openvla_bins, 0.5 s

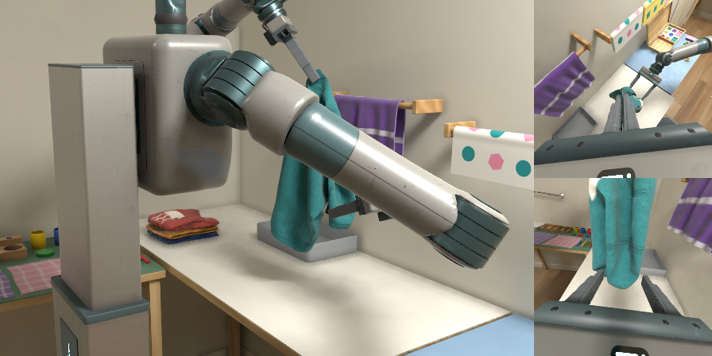R 204 82 1487, -47 22 85, 86 -10 50, 88. L 117 -252 1489, 56 82 7, -16 20 -97, 4. Base. Camera 631, 1 -98 -20

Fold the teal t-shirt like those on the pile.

116 132 149 128 128 128 175 128 128 128 128 128 128 11 128 128 128
